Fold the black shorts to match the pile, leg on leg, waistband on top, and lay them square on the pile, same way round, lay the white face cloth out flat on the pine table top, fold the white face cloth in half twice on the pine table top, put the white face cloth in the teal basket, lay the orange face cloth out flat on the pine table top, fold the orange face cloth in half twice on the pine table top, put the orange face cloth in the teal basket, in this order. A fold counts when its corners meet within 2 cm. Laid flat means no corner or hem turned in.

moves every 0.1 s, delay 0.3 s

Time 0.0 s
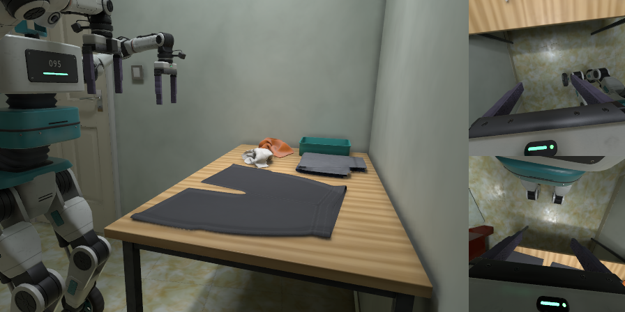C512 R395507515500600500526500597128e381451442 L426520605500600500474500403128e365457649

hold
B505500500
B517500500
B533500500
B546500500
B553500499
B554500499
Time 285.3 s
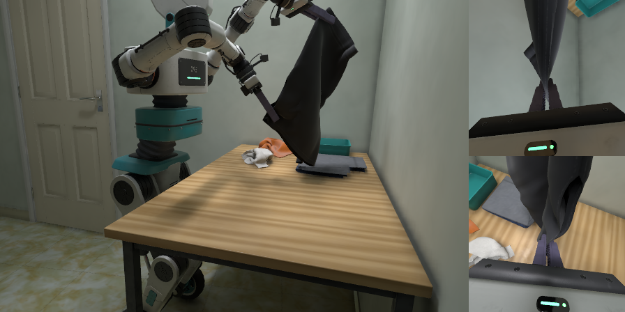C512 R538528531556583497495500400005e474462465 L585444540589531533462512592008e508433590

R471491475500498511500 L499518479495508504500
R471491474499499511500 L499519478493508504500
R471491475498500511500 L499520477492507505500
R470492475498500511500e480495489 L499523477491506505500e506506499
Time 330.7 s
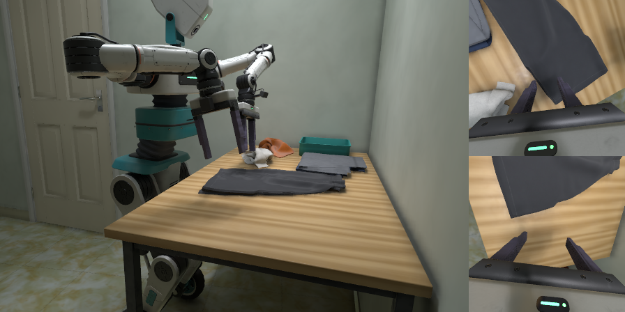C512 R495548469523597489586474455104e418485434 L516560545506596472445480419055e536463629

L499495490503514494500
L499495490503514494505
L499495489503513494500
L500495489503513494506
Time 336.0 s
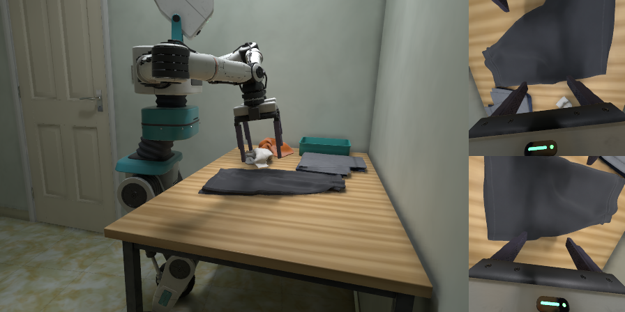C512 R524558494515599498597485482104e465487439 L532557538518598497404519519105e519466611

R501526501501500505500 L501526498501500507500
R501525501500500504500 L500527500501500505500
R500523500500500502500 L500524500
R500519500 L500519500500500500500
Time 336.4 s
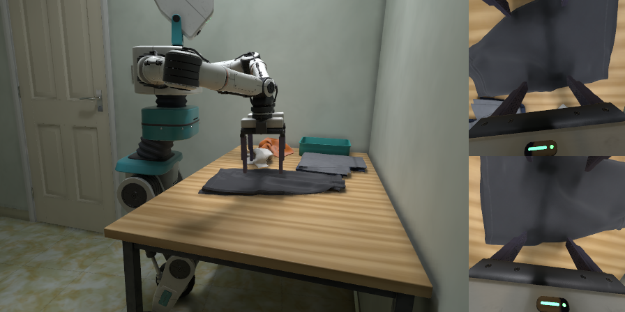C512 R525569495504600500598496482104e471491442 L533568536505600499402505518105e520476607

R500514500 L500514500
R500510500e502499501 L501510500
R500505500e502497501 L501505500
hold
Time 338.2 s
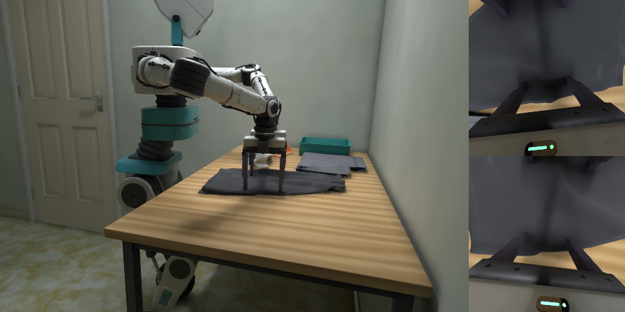C512 R526583495500600500598500482104e474495444 L533583536500600500402500518104e520487605

R500503499500500500492 L500503500500500500492
hold
hold
R500502499 L500504500
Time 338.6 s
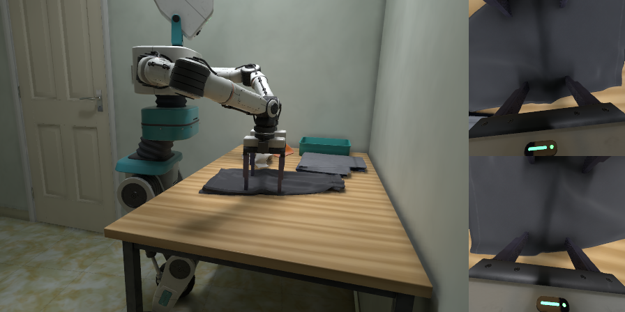C512 R526583495500600500598500482097e474495444 L533583536500600500402500518097e520487605

hold
R500503499
R500503499500500500492 L500503500500500500492
hold
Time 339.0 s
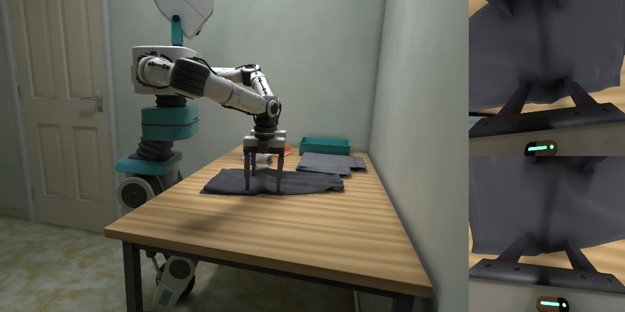C512 R526583495500600500598500482089e474495444 L533583536500600500402500518090e520487605

hold
R500503499500500500504
R500503499500500500492 L500503501500500500492
hold
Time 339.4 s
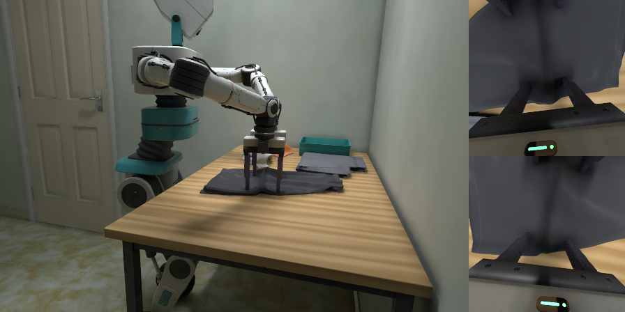C512 R526583495500600500598500482088e474495444 L533583536500600500402500518082e520487605

hold
L500504500
R500503499500500500492 L500504500501500500492
hold
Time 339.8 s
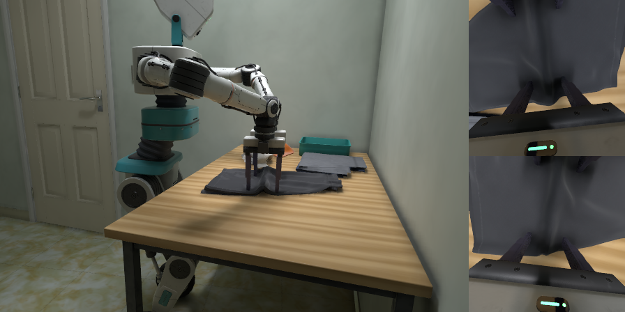C512 R526583495500600500598500482081e474495444 L533583536500600500402500518074e520487605

R500503499500500500493 L500503501500500500492
hold
R500503499499500500492 L500504501500500500492
hold
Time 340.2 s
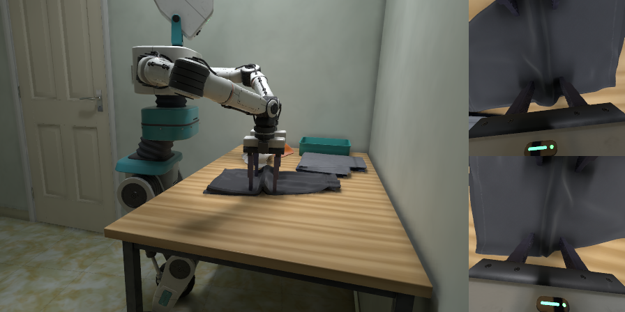C512 R526583495500600501598500482067e474495444 L533583536500600500402500518067e520488604

R500503499500500500492 L500503501500500500492
hold
R500502498500501500492 L501504501501500500492
hold
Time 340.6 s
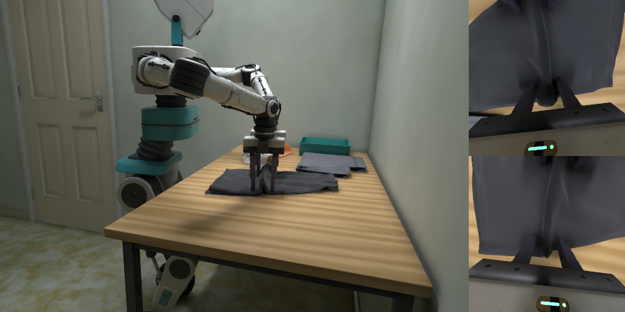C512 R526583495500600500598500482052e474495444 L533583536500600500402501518052e520487605

R500503499500500500492 L500503500500500501492
hold
R500503499500500501492 L500504501500500500492
hold
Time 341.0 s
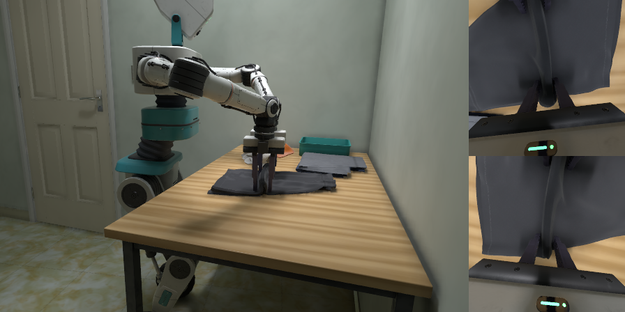C512 R526583495500600500598500481037e474495444 L533583536500600500402500518037e520487605

R500503499499500500491 L500504501501500500491
hold
R499503498500500500492 L500504501500500501492
L500504501500500501492
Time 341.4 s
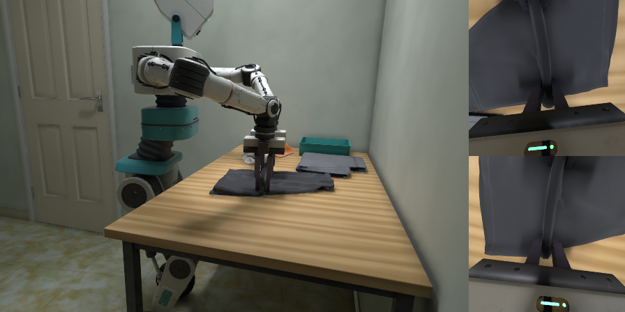C512 R526583495500600501598500481022e474495444 L534583536500600499402501518022e520487605

R499504498500500501494 L500504501500500500494
R499504499500500501494 L500504501501500500494
R500504499500500500495 L500504501501500500494
hold
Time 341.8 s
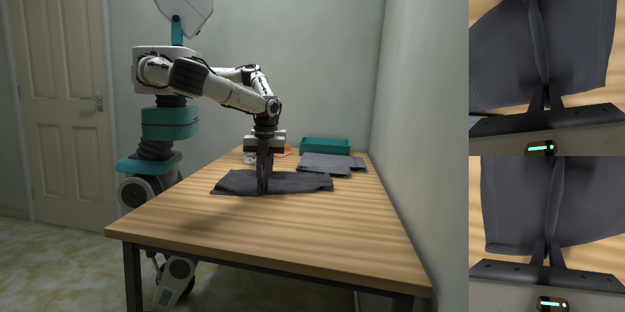C512 R526582494501600500598499482011e473495444 L533582536500600499402500518012e520488605

hold
hold
R499503498
hold
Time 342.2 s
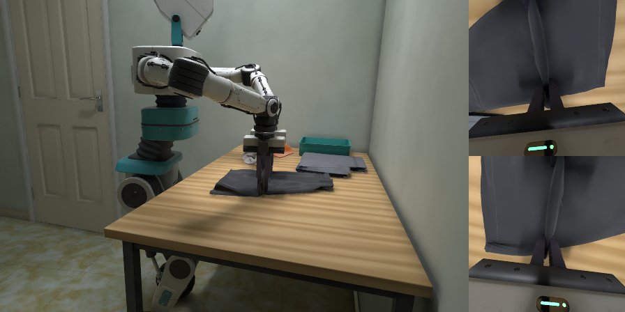C512 R526582494500600501598500482010e473495444 L533582536500600500402500518011e520487605

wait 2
R500498499 L500499501500500500500
R500493499499500500500 L500493501
R500485499499500499500 L501485501500500499500
R500476500499500498500 L500477501500500498500
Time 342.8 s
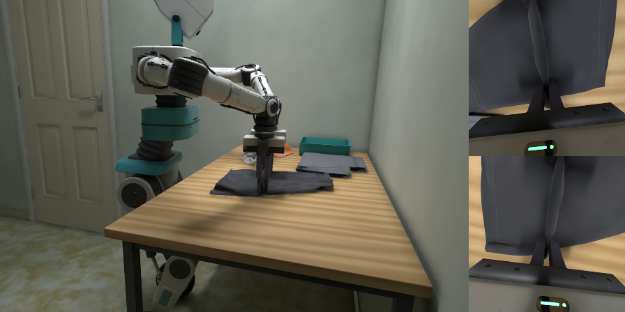C512 R526582494501600501598500482010e473495443 L533582536500600500402500518011e520487605

R500469500500500498500 L500469501500500497500
R500466500500500498500 L500465501500500497500e499475505
R500465500499500497500 L500464501500500497500e498474505
R500465500499500496500 L500464500499500497500e497474506
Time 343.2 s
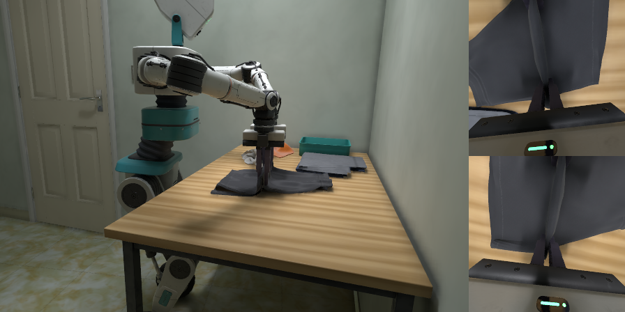C512 R526575494502600500598498482010e472493443 L534576536502600499402502518010e521483607

R500464500499500495500 L500464500499500496500e496475506
R500464500499500495500 L500464501499500495500
R501464500499500495500 L501464501500500494500
R502464501499500495500 L502464501500500494500
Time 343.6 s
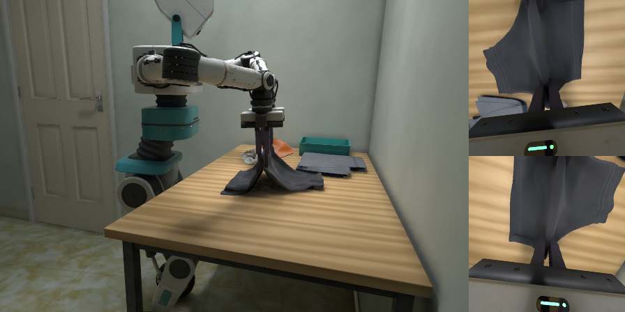C512 R526560494507600499598493482010e469488441 L534560536507600498402507518010e520472609

R502464501498500494500 L502464501499500494500
R502464501498500494500 L502463502499500494500
R504464503499500493500e499485501 L504464504499500494500e492477507
R507465505499501493500 L507465506499500493500e491477509
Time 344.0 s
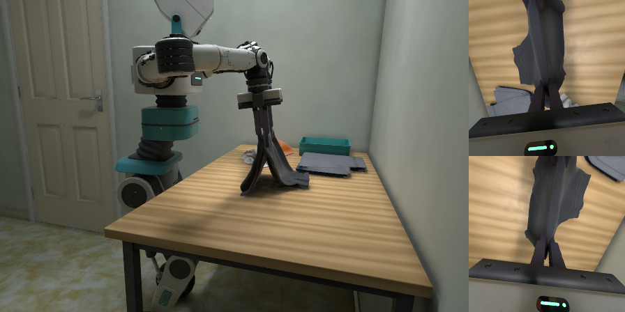C512 R526544494515599498597484482010e466483440 L534545537516599497403516518010e518462612

R510466508499501493500 L511466508499500493500e492480512
R513468511499500493500 L514467511499500493500
R516470514498500493500 L516470514499501493500
R517473517498501492500 L518473517499501492500
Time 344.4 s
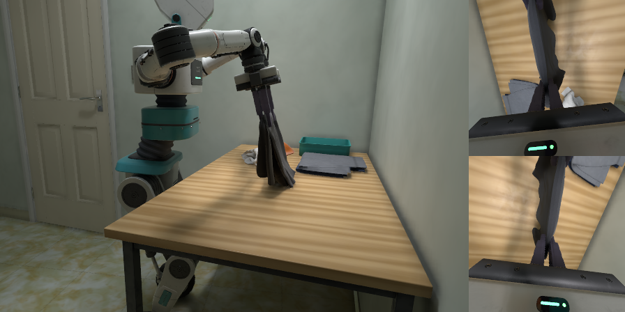C512 R528528496525597495595474482010e466477440 L536529538525597495405526518010e515452616

R519477521499501493500 L520477522499501493500
R520481524499501494500 L521481525499501494500
R519486527499501495500 L521485527499501495500e496495528
R518488528499501495500 L521488528499501496500e495496528
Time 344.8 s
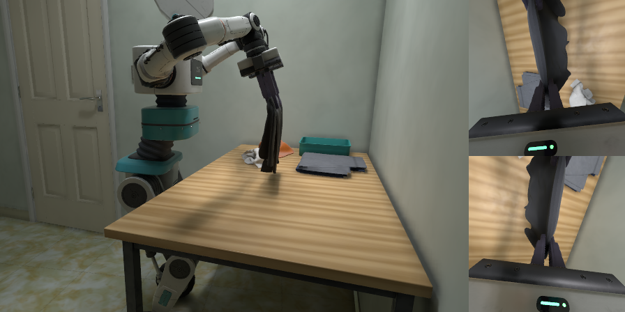C512 R534515502536593493591464482009e472471445 L543516544536593493409537518010e512446623

R518490529499501495500 L520490529500501496500
R519491529499501496500e520487525 L520491530500501496500
R520493529499501496500 L521493530499501496500
R520495529500501495500 L522494529499501496500
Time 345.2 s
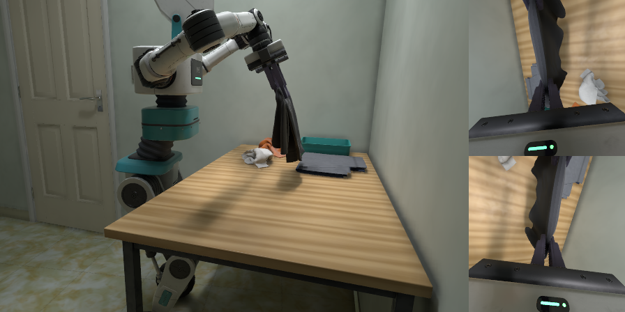C512 R543508513542590491588457481009e483466454 L552509555543590490412544519010e511444636

R521497528500501495500 L523496529500501496500
R522498527499501495500 L523497528500501495500
R522499528499501495500 L524498528499500495500e495506523
R522499528499501495500 L524499528499500496500e495506522
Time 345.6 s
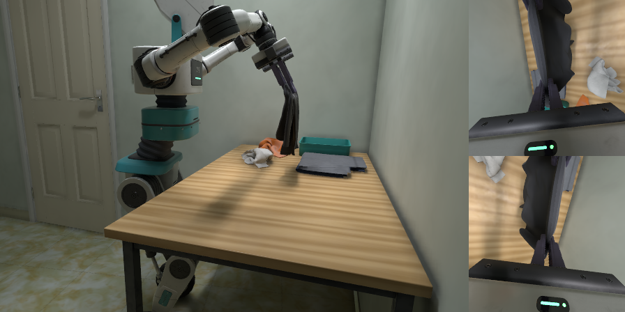C512 R551505526547587489585451480009e492462465 L561505568547587488415549520010e510446648

R523500527499501496500 L524499527499501496500e495508521
R524500526499501496500 L525499526499501496500
R525500526499501495500 L526499526499501496500
R526500525499501495500 L527498525499501495500
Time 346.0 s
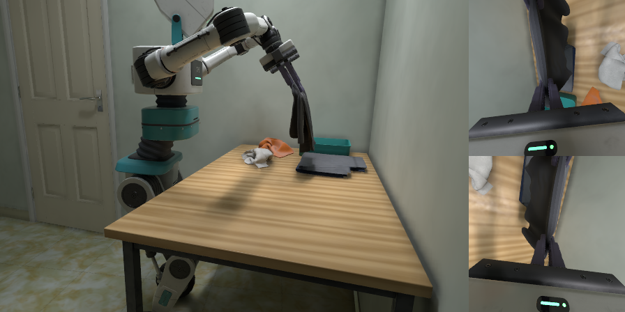C512 R561504538552584487582446480009e499460478 L572505580553584486418554520010e508449659

R527500522499501495500 L528499523499501495500
R529500520499501494500 L530499520499501495500
R532500516499501493500 L533499516499501494500e501507505
R534501511499501492500 L535500512498501492500e502507502
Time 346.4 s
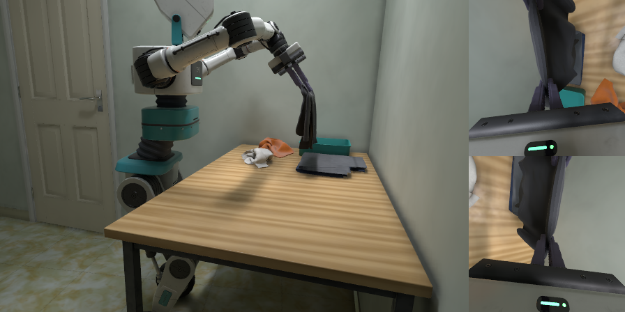C512 R572504550557581484578441479009e504459492 L583504591557581484422559521009e507454666

R535502507498500491500 L536501508498501491500
R536504504497500491500 L536503505498501491500
R537505502498501491500 L537503502498500491500
R537506500498501491500 L537505500497500491500
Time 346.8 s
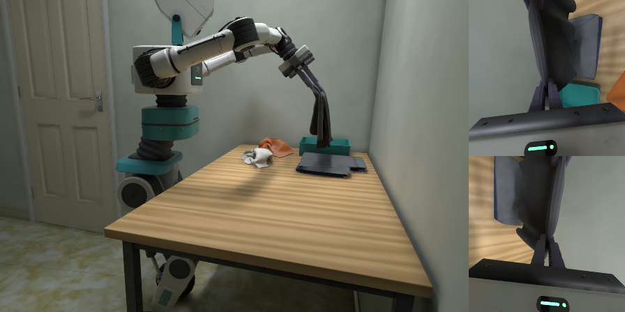C512 R585504557563575481572434479009e507461504 L598504598563575481428566521009e508458669

R537506497497500491500 L537505498497501491500
R537506494497500490500 L536506495497501490500e511511488
R537507491497500490500 L536506492497500490500
R536508490497500489500 L535507490497500489500
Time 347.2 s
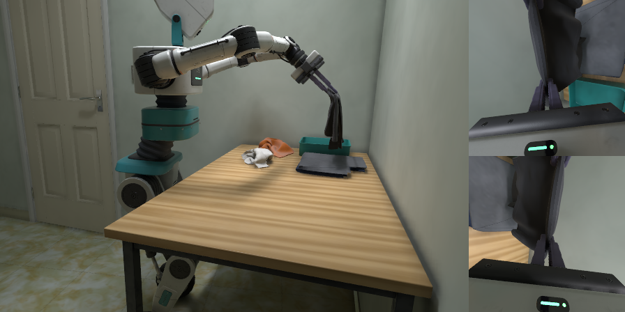C512 R601506558571567478564425480009e509466512 L614507599571566478436575519009e511464666

R535509489497500489500 L535507490497500489500
R534509488497500489500 L534508490497500489500
R532510488496500488500 L531507490496500487500
R527510490496500486500 L526508491496499486500
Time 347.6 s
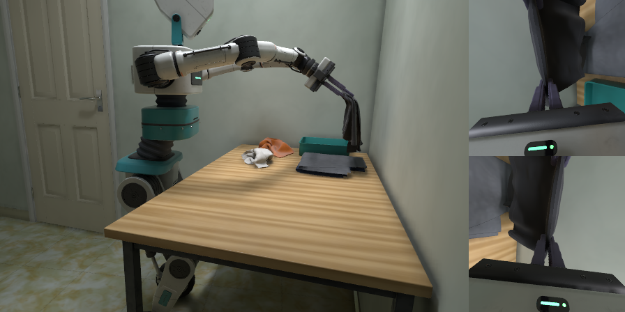C512 R616509555580555475552417483009e510472519 L630510596580555475447583516009e517470660

R519508493496499487500 L518507493496499487500
R512506494496499489500 L512505495496500489500
R507505496497500492500 L506502497497501491500
R504503498499500494500 L503502499498500494500
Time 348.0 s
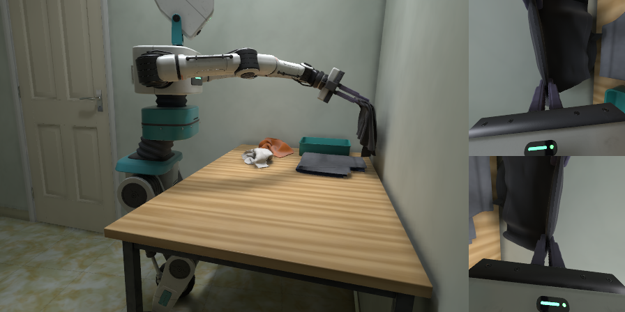C512 R630513551588539472537408488008e510481525 L643514592588540473462592512008e521479652

hold
R500500499
L500498500500500499500
hold
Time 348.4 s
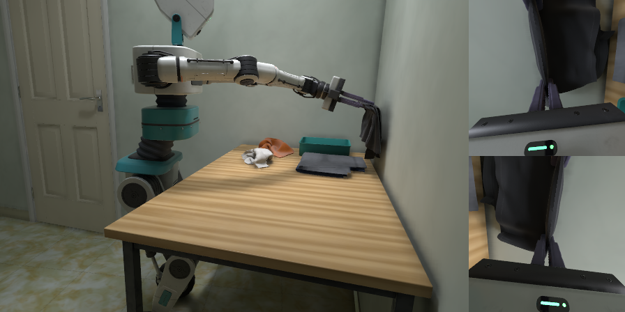C512 R633516550592527472526404492008e510486527 L646516591592527471474596508008e522488651

hold
hold
L500499500
hold
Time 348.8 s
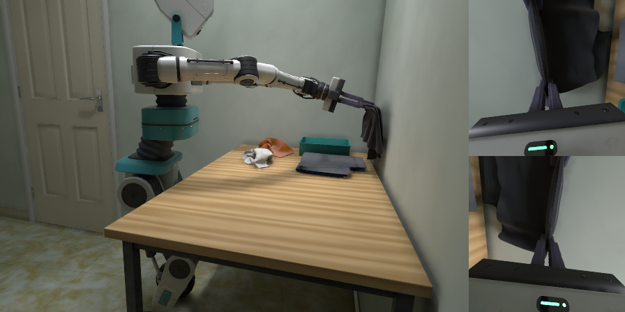C512 R634516550592526472525404492008e510486527 L646516591592527471475596508008e522489651

hold
hold
hold
hold
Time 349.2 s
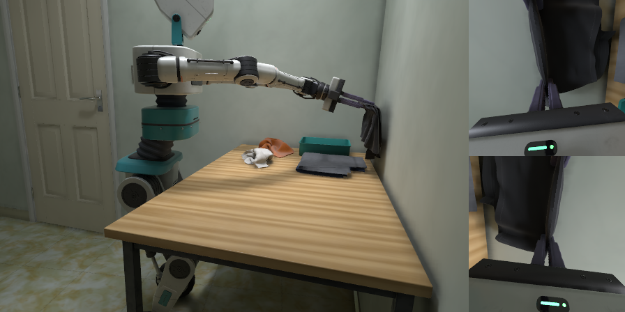C512 R634516550592526472525404492008e510486527 L646516591592527471475596508008e522489651

hold
hold
hold
hold
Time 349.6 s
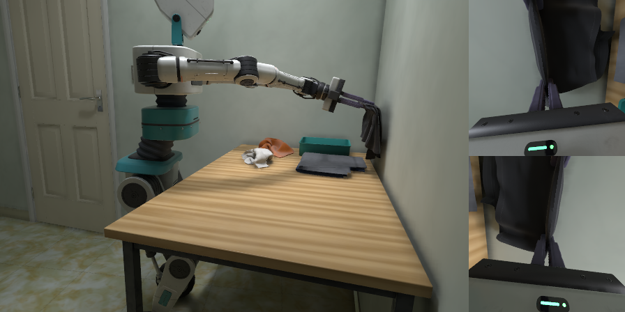C512 R634516550592526472525404492008e510486527 L646516591592527471475596508008e522489651

hold
hold
hold
hold
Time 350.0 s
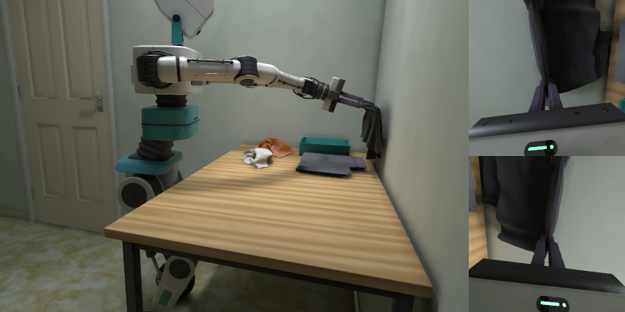C512 R634516550592526472525404492008e510486527 L646516591592527471475596508008e522489651

hold
hold
hold
hold
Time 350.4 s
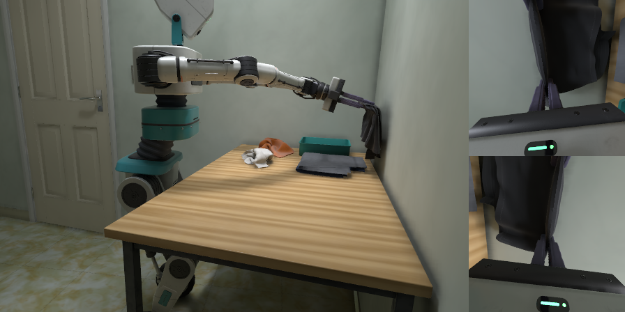C512 R634516550592526472525404492008e510486527 L646516591592527471475596508008e522489651

hold
hold
hold
hold
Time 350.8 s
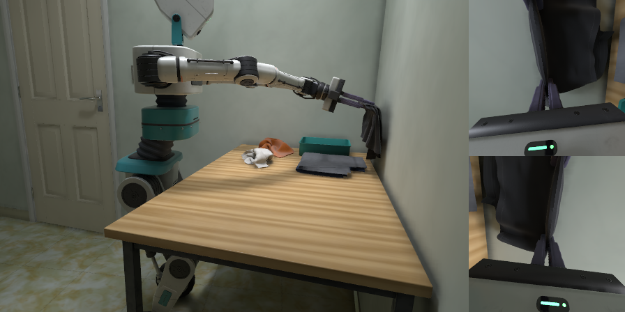C512 R634516550592526472525404492008e510486527 L646516591592527471475596508008e522489651

hold
hold
hold
hold
